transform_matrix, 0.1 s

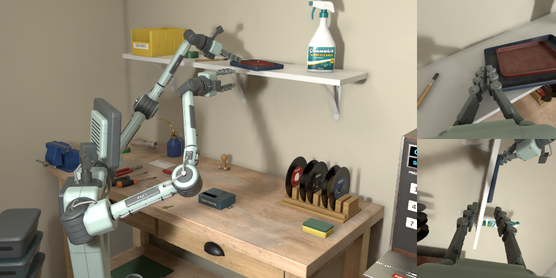R 580 237 517, 67 74 1, -1 -1 100, 40. L 642 522 553, 81 40 -42, 44 -90 0, 2. Camera 367 -1610 824, 7 96 -28, 100 -7 0
right matrix: -0.739 -0.009 0.674 0.580 0.674 -0.009 0.739 0.237 0.000 1.000 0.013 0.517; gripper: 0.040
left matrix: 0.378 0.443 0.813 0.642 0.184 -0.897 0.403 0.522 0.907 -0.002 -0.420 0.553; gripper: 0.002

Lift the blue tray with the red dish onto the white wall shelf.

right matrix: -0.741 -0.004 0.671 0.569 0.671 -0.005 0.741 0.226 0.000 1.000 0.007 0.510
left matrix: 0.354 0.543 0.762 0.640 0.234 -0.840 0.490 0.520 0.906 0.005 -0.424 0.553; gripper: 0.000
